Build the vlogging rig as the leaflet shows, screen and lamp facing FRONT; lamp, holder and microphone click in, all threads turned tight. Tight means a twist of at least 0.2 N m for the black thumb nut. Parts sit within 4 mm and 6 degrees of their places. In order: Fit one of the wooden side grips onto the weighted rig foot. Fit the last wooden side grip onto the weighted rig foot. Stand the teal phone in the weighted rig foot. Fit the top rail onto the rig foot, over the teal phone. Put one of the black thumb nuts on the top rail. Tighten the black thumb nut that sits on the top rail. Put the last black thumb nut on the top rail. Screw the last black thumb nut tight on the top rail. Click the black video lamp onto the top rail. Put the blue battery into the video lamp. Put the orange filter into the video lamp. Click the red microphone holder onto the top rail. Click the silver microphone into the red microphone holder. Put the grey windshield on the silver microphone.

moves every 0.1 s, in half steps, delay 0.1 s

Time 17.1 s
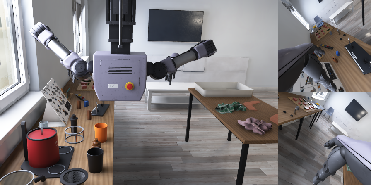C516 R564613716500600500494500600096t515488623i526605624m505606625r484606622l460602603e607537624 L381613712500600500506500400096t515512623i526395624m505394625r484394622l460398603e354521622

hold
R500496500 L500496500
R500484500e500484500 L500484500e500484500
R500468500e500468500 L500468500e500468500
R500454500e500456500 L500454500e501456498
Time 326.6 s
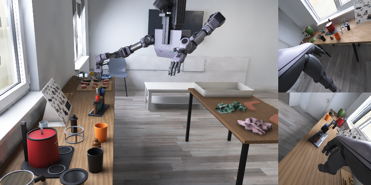C516 R415640820500600499500499400037t515521624i523573626m505573625r489540566l473537559e470575900 L567585668500600500564500577096t515512623i526395624m505394625r484394622l460398603e648493715

R493542604
R491540604500496498500
R489538602500496498500
R493540600500496500500
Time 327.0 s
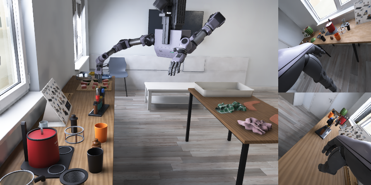C516 R413647839500600499502499400037t515521624i523573626m505573625r489540566l473537559e467560904 L567585668500600500564500577096t515512623i526395624m505394625r484394622l460398603e648493715

R493542600502496500500
R493546590502496500500
R497552574500496498500
R498552548
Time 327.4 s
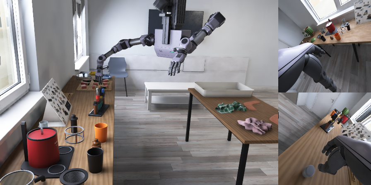C516 R411658860500600499505499400037t515521624i523573626m505573625r489540566l473537559e470564905 L567585668500600500564500577096t515512623i526395624m505394625r484394622l460398603e648493715

R500546520
R500528504
R500510500
hold
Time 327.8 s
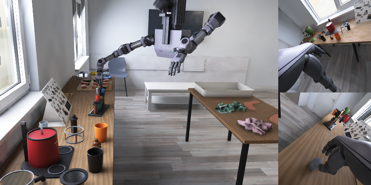C516 R412664863501600499506499400037t515521624i523573626m505573625r489540566l473537559e472573904 L567585668500600500564500577096t515512623i526395624m505394625r484394622l460398603e647493715

R500500498
R500504500t500498500i500502500m500502500
R500516502502498500500t500495500i500505500m500505500
R500532504t500491500i501508500m500509500
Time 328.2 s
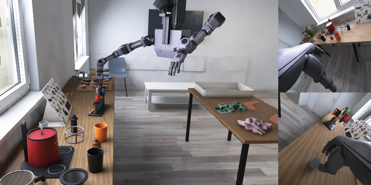C516 R411665863500600500506500400039t515520624i523574626m505574625r489540566l473537559e472573904 L567585668500600500564500577096t515512623i526395624m505394625r484394622l460398603e647493715

R502542502i501507500
R502544500
R500540500
R500534500
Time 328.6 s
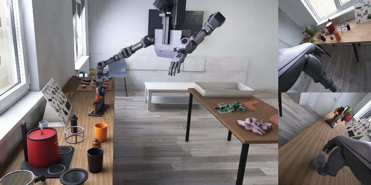C516 R412675864501600500507500400055t514512624i524582626m505582625r489540566l473537559e475585898 L567585668500600500564500577096t515512623i526395624m505394625r484394622l460398603e647493715

R500518500
hold
hold
Rt501503500i500498500m500498500
Rt501506500i500495500m500495500
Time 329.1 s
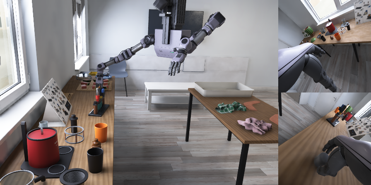C516 R412677864500600500507500400054t515512624i524582626m505582625r489540566l473537559e475587897 L567585668500600500564500577096t515512623i526395624m505394625r484394622l460398603e647493715

hold
Rt500505500i500495500m500495500
Rt500504500i499494500m500495500
Ri499494500m500495500
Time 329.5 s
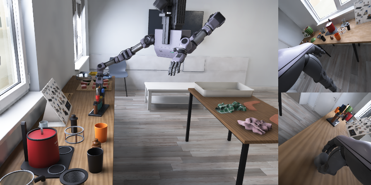C516 R412677864500600500507500400043t515518624i523576626m505576625r489540566l473537559e475587897 L567585668500600500564500577096t515512623i526395624m505394625r484394622l460398603e647493715

Rt500503500i499494500m500495500
Rt500503500i499494500m500495500
Rt500499500i500499500m500495500
Rm500498500
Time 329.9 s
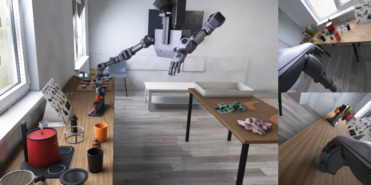C516 R412677864500600500507500400036t515518624i523571626m505570626r489540566l473537559e475587897 L567585668500600500564500577096t515512623i526395624m505394625r484394622l460398603e647493715

Rt500506499i500496499m500498499
Rt501513498i499493498m500497498r500500497l500500498
R500498500t500510499i500494499m500498499
R500486500t501510499m500497499r500500497l500500497
R500472500t501510498i500494499m500496499r500500497
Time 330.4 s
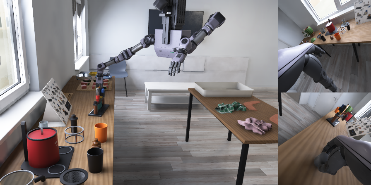C516 R412677864500600500507500400034t515520624i522569625m505570625r489540563l473537558e475587897 L567585668500600500564500577096t515512623i526395624m505394625r484394622l460398603e647493715

R498460500500500502500l500500498
R500456500t501511498r500500497l500500498
R500462500i499493498r500501497l500500498
R500472500l500500498
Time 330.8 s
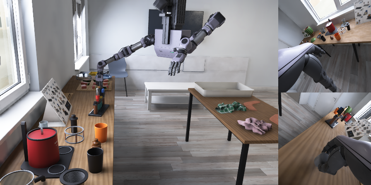C516 R412668864499600501507501400034t515521624i523570626m505570625r489540560l473537555e473576903 L567585668500600500564500577096t515512623i526395624m505394625r484394622l460398603e647493715

R500486500r500501498l500501498
R500494500t502512498m500495499r500501498l500501498
hold
Rr500501499l500501499
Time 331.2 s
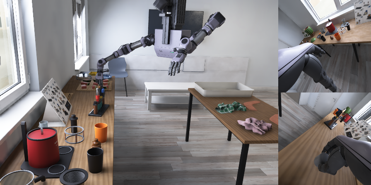C516 R412666864499600500507500400034t515520624i522569625m505570625r488542557l473538553e473574904 L567585668500600500564500577096t515512623i526395624m505394625r484394622l460398603e647493715

R500498496t501513498i499493499r500501499l500501499
R502488478m500495498
R504476456500502500500l500501499
R505462430500504500500t501514497i499492498l500501499
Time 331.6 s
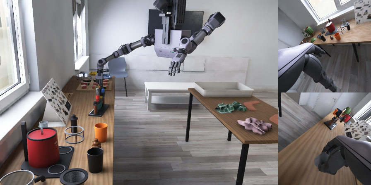C516 R412665862500600500507500400034t515521624i522570626m505570625r488543556l473539552e472573904 L567585668500600500564500577096t515512623i526395624m505394625r484394622l460398603e647493715

R507454412500504500500t502514497
R507448400500504500500m500494498
R507446400500504500500
R509446400500504500500
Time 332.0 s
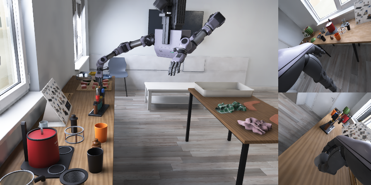C516 R413654842500600501504501400034t515521624i522569625m505570625r488543556l472540551e470569904 L567585668500600500564500577096t515512623i526395624m505394625r484394622l460398603e647493715

R509448400498506500500
R507448398
R507448400500504500500
R507448400500504500500
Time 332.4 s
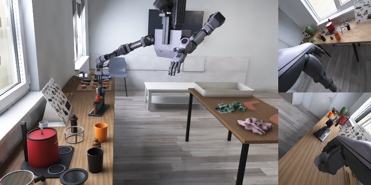C516 R415643821500600501501501400034t515521624i522569625m505569625r488543556l472540551e471580897 L567585668500600500564500577096t515512623i526395624m505394625r484394622l460398603e647493715

R509448400500506500500
R507448402
R507448400500504500500
R507448400500504500500
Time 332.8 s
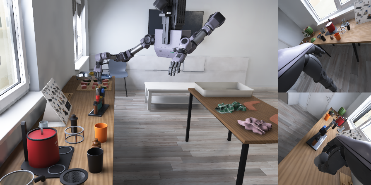C516 R416632800500600501497501400034t515521624i522569625m505569625r488543556l472540551e471597878 L567585668500600500564500577096t515512623i526395624m505394625r484394622l460398603e647493715

R509450398500504500500
R507462398500504502500
R509476394500506502500
R509486390500506500500
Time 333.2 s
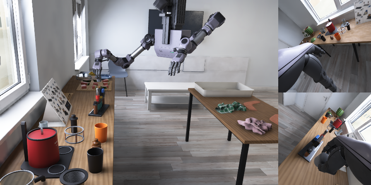C516 R418623778499600501494501400034t515521624i522569625m505569625r488543556l472540551e473605849 L567585668500600500564500577096t515512623i526395624m505394625r484394622l460398603e647493715

R511488386500504500500
R509486390500504502500
R509484390500504502500
R509482390500504502500
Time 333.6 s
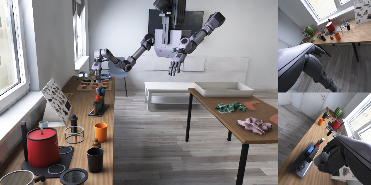C516 R420620758500600501490501400034t515521624i522569625m505569625r488543556l472540551e478604827 L567585668500600500564500577096t515512623i526395624m505394625r484394622l460398603e647493715

R509482390500504502500
R509486394500506500500
R507496400
R503516434498504502500
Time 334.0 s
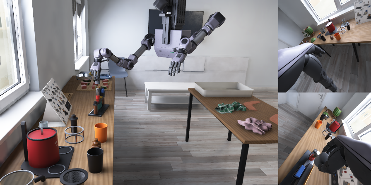C516 R422617735500600501487501401034t515521624i522569625m505569625r488543556l472540551e482595805 L567585668500600500564500577096t515512623i526395624m505394625r484394622l460398603e647493715

R502532470
R500528494
hold
R498502500
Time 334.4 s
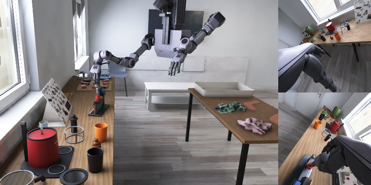C516 R423621725499600501486501401034t515521624i522569625m505569625r488543556l472540551e484591799 L567585668500600500564500577096t515512623i526395624m505394625r484394622l460398603e647493715

hold
hold
hold
R500506504
R502512504
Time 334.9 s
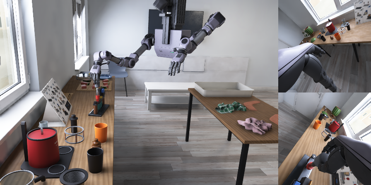C516 R422621725499600501486500401034t515521624i522569625m505569625r488543556l472540551e484591799 L567585668500600500564500577096t515512623i526395624m505394625r484394622l460398603e647493715

R502514504
R500510500
R500510500
R500510500502500498500
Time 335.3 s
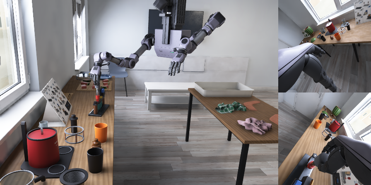C516 R423623726499600501486500401034t515521624i522569625m505569625r488543556l472540551e485592800 L567585668500600500564500577096t515512623i526395624m505394625r484394622l460398603e647493715

R500508500
R500502498500500500500
R500500500
Rt500514497m500495499
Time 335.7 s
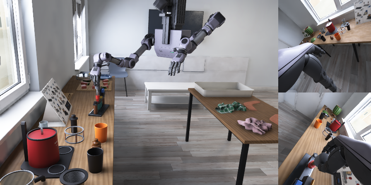C516 R423625726500600501486501401034t515521624i522569625m505569625r488543556l472540551e485592799 L567585668500600500564500577096t515512623i526395624m505394625r484394622l460398603e647493715

R500502500
R500518498
R502534498
R502536498498500500500
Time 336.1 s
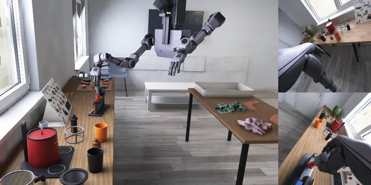C516 R423626726500600501486501401034t514521624i522569625m505570625r488543556l472540551e485592800 L567585668500600500564500577096t515512623i526395624m505394625r484394622l460398603e647493715

R500526498
R500516500
R500506500t503514497
hold
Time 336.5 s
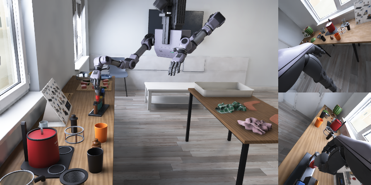C516 R423632726500600500486500401034t514521624i522569625m505570625r488543556l472540551e485594800 L567585668500600500564500577096t515512623i526395624m505394625r484394622l460398603e647493715

hold
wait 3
R502502500
hold
hold
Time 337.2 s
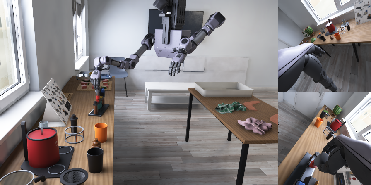C516 R423632725500600500486500401035t515520624i523570625m505570625r488543556l472540551e486594800 L567585668500600500564500577096t515512623i526395624m505394625r484394622l460398603e647493715

hold
Rt501507499i500496499m500497499
R500500500t500499500i500499500m500499500
Ri500501500m500501500
R500496500
R500478500t501500500i500501500m500502500
R500456502t500499500i500501500
R502438506t500495500i501506500m500505500
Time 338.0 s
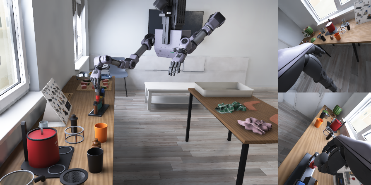C516 R423627726500600500486500401038t515519624i523571626m505572625r488543556l472540551e485593800 L567585668500600500564500577096t515512623i526395624m505394625r484394622l460398603e647493715

R508436516t500492500i501510500m500509500r500498505l500499504
R518440540t500490500i501512500m500511500r500499505
R531448564t500492500i501509500m500509500r500499505l500499504
R537456576t500496500r500499506l500499505
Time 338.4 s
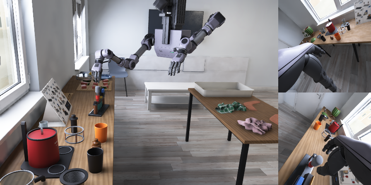C516 R426616731499600500485500401056t515510624i524582626m505582626r488541560l473539554e485595802 L567585668500600500564500577096t515512623i526395624m505394625r484394622l460398603e647493715

R537458578
R539458580r500499504l500499504
R537460580
R537460576
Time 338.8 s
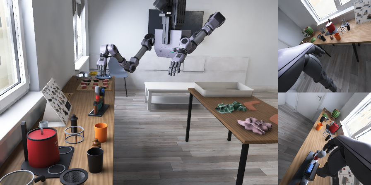C516 R434607747499600500485500401062t515508624i524585626m505585626r489540565l473538559e486604812 L567585668500600500564500577096t515512623i526395624m505394625r484394622l460398603e647493715

R535462574
R528470560
R518480540
R508488520
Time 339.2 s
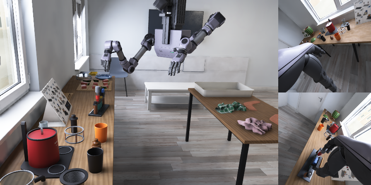C516 R440600762499600500486500401062t515508624i524585626m505585626r489540566l473538560e483608826 L567585668500600500564500577096t515512623i526395624m505394625r484394622l460398603e648493715

hold
hold
hold
hold
